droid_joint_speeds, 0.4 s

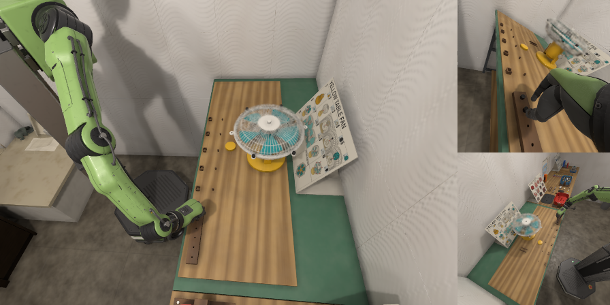R joints -50 56 39 58 50, 64 -617 64, 12 2 -99, 98 13 12, 10, tips 15 29 125, 15 64 126, 6 44 74, -10 40 66. Torso joints 903. Base. Camera -38 -991 887, 38 48 -79, 73 -68 -7

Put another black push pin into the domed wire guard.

[0.14, -0.13, -0.06, -0.17, 0.07, 0.89, 0.000, 0.000, 0.000, 0.000, 0.000, 0.000, 0.000, 0.000, 0.000, 0.000, 0.000, 0.000, 0.000, 0.000, 0.000, 0.000]
